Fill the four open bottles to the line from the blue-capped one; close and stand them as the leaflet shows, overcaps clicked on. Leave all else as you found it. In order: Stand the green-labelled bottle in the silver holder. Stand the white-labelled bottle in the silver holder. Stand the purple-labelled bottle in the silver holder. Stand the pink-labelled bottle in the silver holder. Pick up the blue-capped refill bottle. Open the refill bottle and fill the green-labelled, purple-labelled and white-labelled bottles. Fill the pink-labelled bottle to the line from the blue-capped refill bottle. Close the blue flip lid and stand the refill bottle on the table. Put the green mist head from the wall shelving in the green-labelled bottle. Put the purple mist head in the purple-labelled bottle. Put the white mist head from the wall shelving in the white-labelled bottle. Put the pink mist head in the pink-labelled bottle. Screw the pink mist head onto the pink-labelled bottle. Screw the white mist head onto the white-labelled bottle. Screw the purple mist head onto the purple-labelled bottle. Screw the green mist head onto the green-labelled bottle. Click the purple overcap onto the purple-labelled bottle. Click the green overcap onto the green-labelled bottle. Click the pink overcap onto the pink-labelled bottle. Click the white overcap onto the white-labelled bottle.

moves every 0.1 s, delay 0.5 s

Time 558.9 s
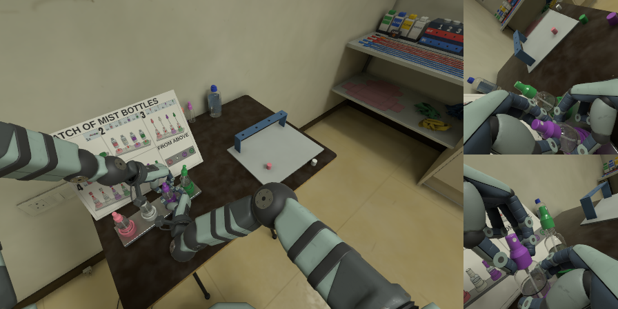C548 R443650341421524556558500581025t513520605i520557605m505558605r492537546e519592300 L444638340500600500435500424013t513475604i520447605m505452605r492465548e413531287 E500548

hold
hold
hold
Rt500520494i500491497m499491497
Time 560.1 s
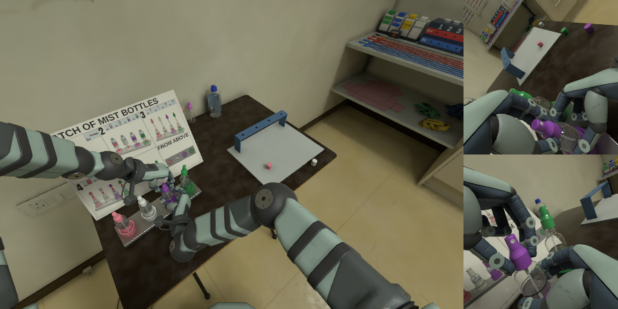C548 R443650341421524556558500581025t512519605i520557605m505558605r492537546e519592300 L444638340500600500422500437013t513475604i520447605m505452605r492464548e412533288 E500548

Rt501524493i498489497m500489496 L501499499500523500500
Rt501520494i499491497m500491497 L501499499500522501500
Rt501521494m499490497 L501499499500514501500
Rt502524493i498490497m499489497
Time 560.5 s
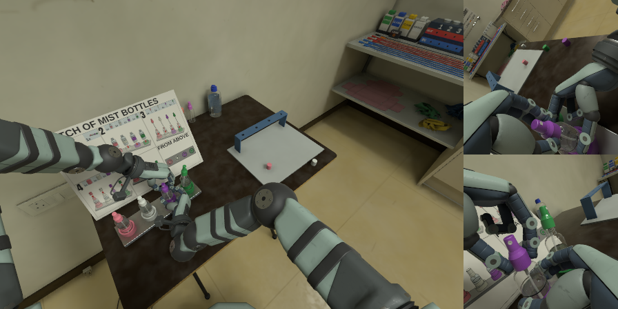C548 R443650341421524556558500581026t512519605i521557605m505558605r492537546e519592299 L444638340500600500407501462013t513475604i520447605m505452605r492464548e413535290 E500548

Rt502522494i498491497m499490497
Rt502524493i498490497m500489496
Rt502526491i498488496m500488495 Lt500486496i499509497m500506497r500499499
Rt503527491m500487495
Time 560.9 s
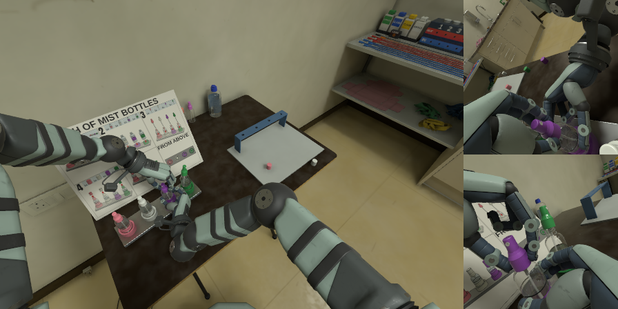C548 R443650341421524556558500582025t512519605i521556605m505558605r492537546e519592299 L444638340500600500400500495013t513475604i520446605m505452605r492464548e416539294 E500548

L501499499500500500500
Rt503527491 L501499499500508500500
L501499499500517500500
L501499499500522500500
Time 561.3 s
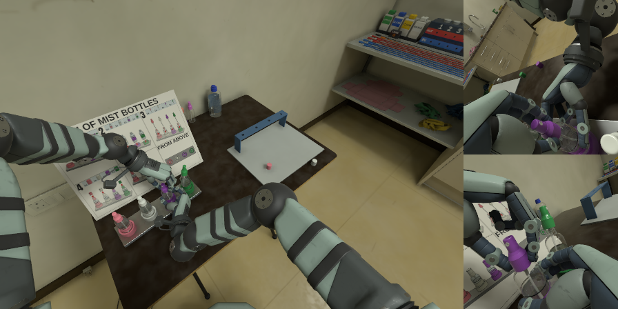C548 R443650341421524556558500581025t512519605i521556605m505558605r492537546e519592299 L444638340500600500400500500013t513475604i520446605m505452605r492464548e416540294 E500548

L501499499500523500500
L501499499500524500500
L501499499500524501500
L501498499500523501500
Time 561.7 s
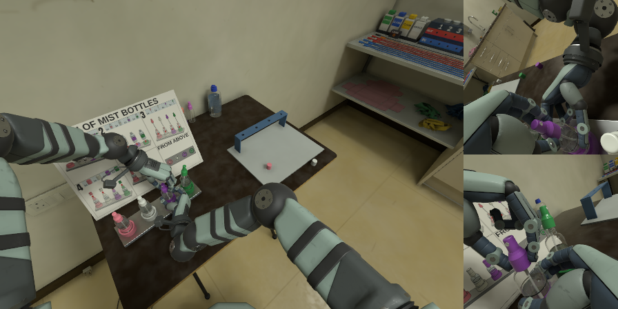C548 R443650341421524556558500581025t512519605i521556605m505558605r492537546e519592299 L444638340500600500400500508013t512474604i520447605m505451605r492463547e417542296 E500548

L501498498500522500500t502485495i498510497m500507497
L501499498500515500500t502486496
L501499499500506500500
Lt502484494i498511496m499508496
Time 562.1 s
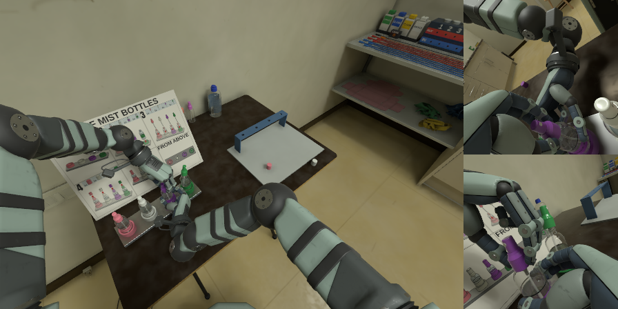C548 R443650341421524556558500581025t512519605i521556605m505558605r492537546e519592299 L444638340501600500409501541013t512474604i520447605m505451605r492463547e421547300 E500548

Lt501486496i499510497m499507497
hold
hold
Lt502485495
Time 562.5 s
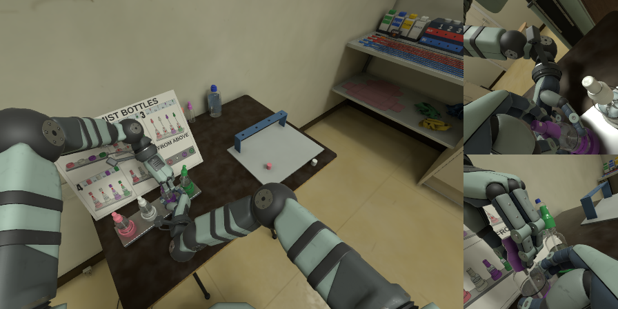C548 R443650341421524556558500581025t512519605i520556605m505558605r492537546e519592299 L444638339501600500422500563013t512474604i520447605m505451605r492463547e424549301 E500548

L500499499500503501500t502486495m500506497
L501499499500512501500
L501499499500520500500t502485495i498511496m500507497
L501499499500522500500t502484495
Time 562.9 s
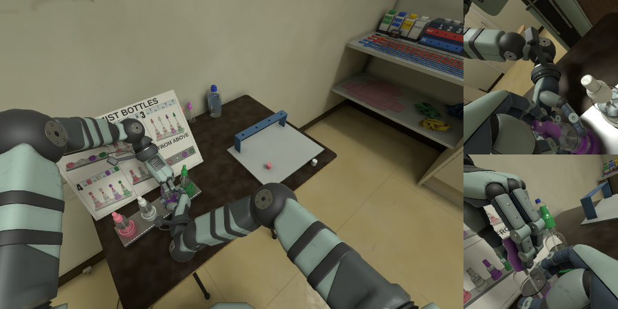C548 R443650341421524556558500581025t512519605i521556605m505558605r492537546e519592299 L444638339501600500423501564013t512474604i520447605m505451605r492463547e424550302 E500548

L501499498500523500500t502485495
L501498498500524500500t502482494i498512496m500508496
L501498499500523501500t502486495i498510496m500506497
L501499499500523501500
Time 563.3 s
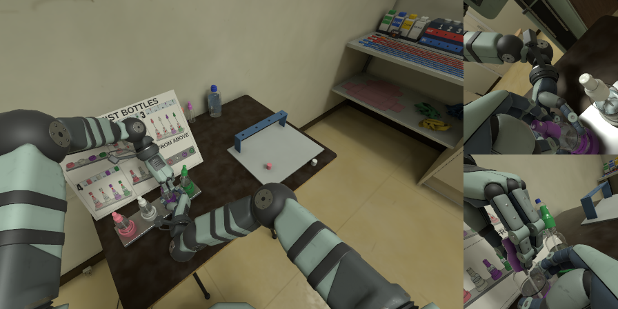C548 R443650341421524556558500581025t512519605i521556605m505558605r492537546e519592299 L444638340500600500431500572013t513474604i520446605m505451605r492463547e427552303 E500548

L501499499500520500500t502483494i498511496m500508496
L500498499500512500500t502481493i498513496m500509496
L500499498t503480492i498513495
Lm499510495
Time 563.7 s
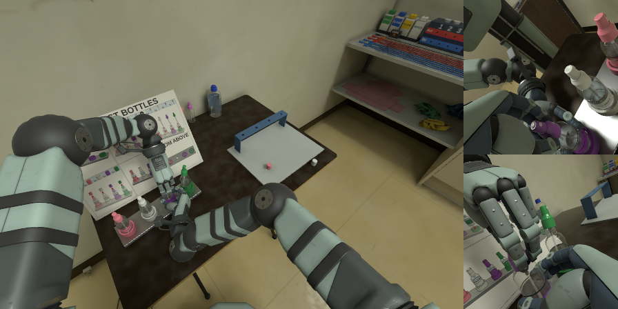C548 R443650341421524556558500581025t513519605i521556605m505558605r492537546e519592299 L444638339501600500456501590013t513474604i520447605m505451605r492463547e431555305 E500548

hold
hold
hold
L501498499501509501500
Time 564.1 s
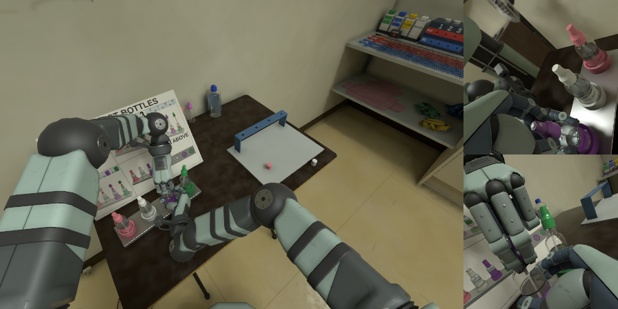C548 R443650341421524556558500581025t513519605i521557605m505558605r492537546e519592299 L444638340501600499482501598013t513474604i520447605m506451605r492463547e436557306 E500548

L501498499501519500500
L502498499500523500500
L501498498500523501500e520502501
L500498499500523501500
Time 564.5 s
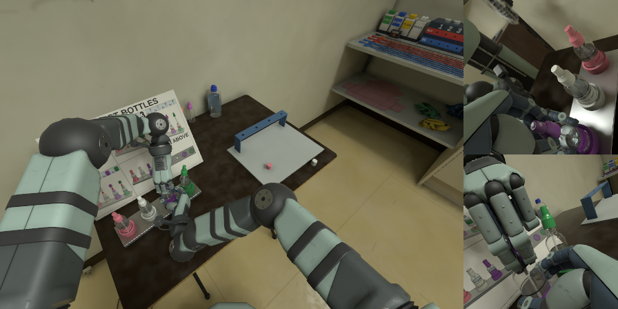C548 R443650341421524556558500581025t513519605i521557605m505558605r492537546e519592299 L444638339501600499482501598012t513474604i520447605m505451605r492463547e436557306 E500548

L501498499500523500500
L501499499501523500500
L500499498501521500500e529503497
L501498498500513500500t500480492i498514495m500508496
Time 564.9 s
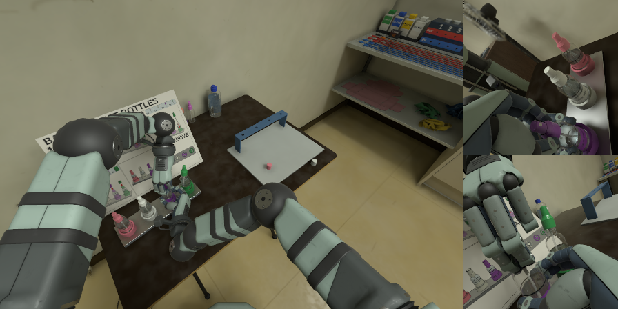C548 R443650341421524556558500581025t513519605i521557605m505558605r492537546e519592299 L444638339501600499505501600012t513474604i520446605m505452605r492463547e441558307 E500548

L501498498500505500500
hold
L499499499
Lt498480492
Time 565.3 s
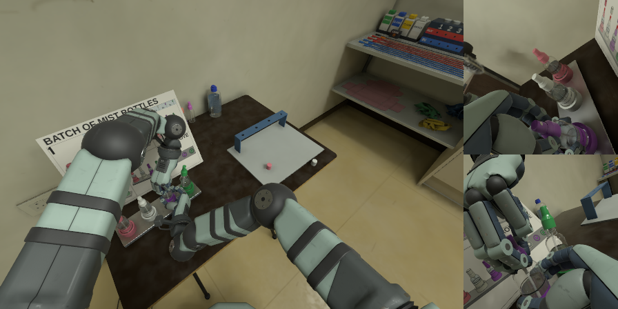C548 R443650341421524556558500581025t514519605i521557605m505558605r492537546e519592299 L444639340500600499539500592012t515474604i520446605m505452605r492463547e452559307 E500548

hold
Lt499479492i499515495
L500499498501504500500
L500499498501510500500t500478492i498516495m499509496e520501496
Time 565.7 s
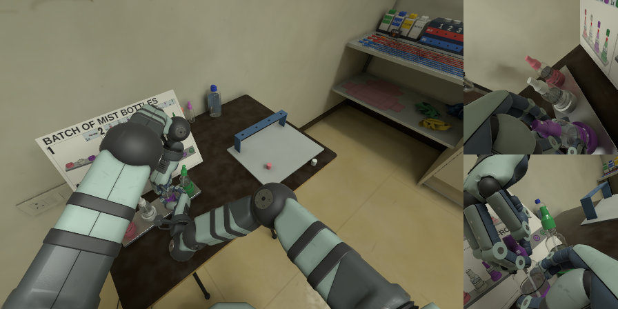C548 R443649341421524556558500581025t514519605i521557605m505558605r492537546e519592299 L444638339500600499550501587012t515474604i519446605m506453605r492463547e458559306 E500548

Rt499527491i498487496m499488497 L501499499500515501500
L501498499501512501500t501477491
Lt501476491i497517494m499509496
hold
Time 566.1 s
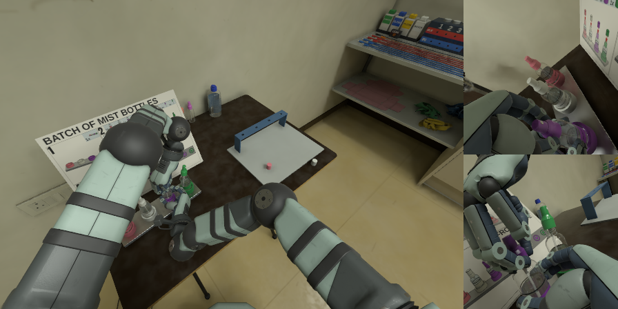C548 R443649341421524556558500581025t514519605i521557605m505558605r492537546e519592299 L444638339500600499550501587012t514474604i520446605m506453605r492463547e457559306 E500548

hold
hold
hold
hold
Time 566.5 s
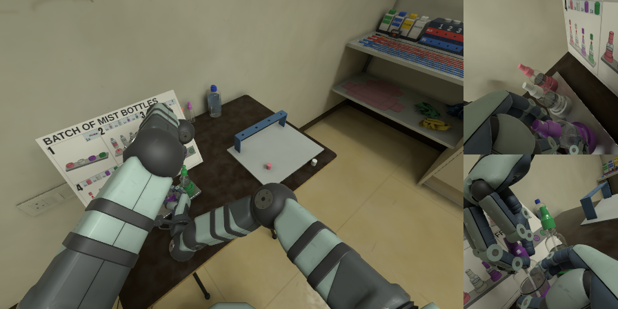C548 R443649341421524557558500581025t514520605i520557605m504558605r492537546e519592299 L444638339500600499564501577011t514474604i520446605m505453605r492463547e467560304 E500548

hold
hold
Lt499476490i499518493
Rt498527491
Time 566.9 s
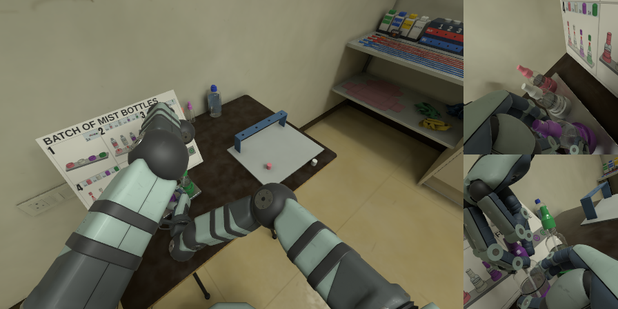C548 R443650341421524557558500581025t514520605i520557605m504558605r492537546e519592299 L444638339500600499564501577011t514474604i519446605m505454605r492463547e469560303 E500548

hold
hold
hold
hold
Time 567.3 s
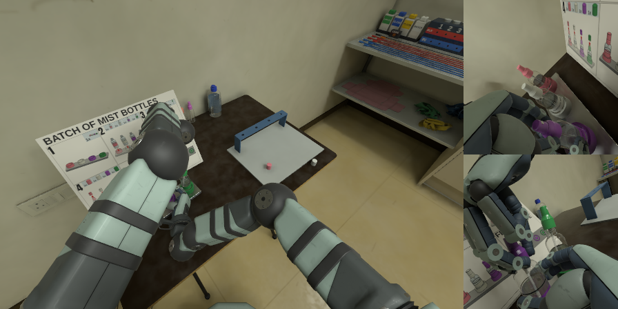C548 R443649341421524557558500581025t514520605i520557605m504558605r492537546e519592299 L444638339500600499564501577011t514474604i519446605m505454605r492463547e468560303 E500548

hold
hold
hold
hold
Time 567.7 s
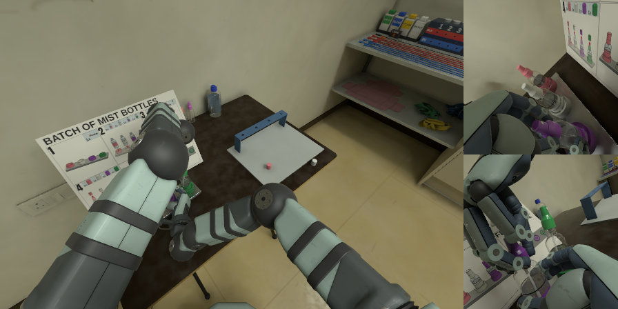C548 R443649341421524557558500581025t513520605i520557605m504558605r492537546e519592299 L444638339500600499564501577011t513474604i521447605m505454605r492463547e468561303 E500548

hold
hold
hold
Rt497527491m501488496
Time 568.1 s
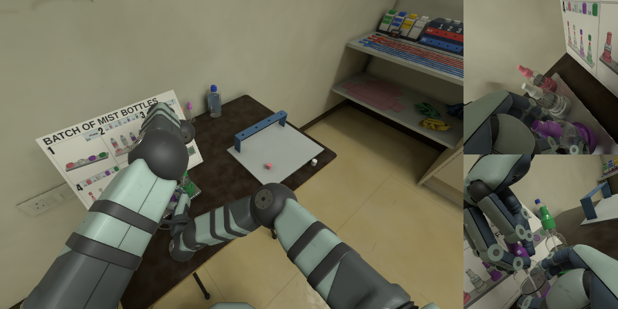C548 R443649341421524557558500581025t513520605i520557605m504558605r492537546e519592299 L444638339500600499564501577011t513474604i521447605m505454605r492463547e468561303 E500548

hold
hold
hold
hold
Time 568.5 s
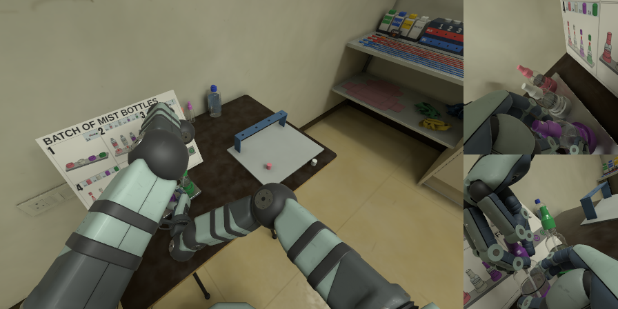C548 R443649341421524557558500581025t513520605i520557605m504558605r492537546e519592299 L444638339500600499564501577011t513474604i521447605m505454605r492463547e468561303 E500548

Lm500507496
hold
hold
hold
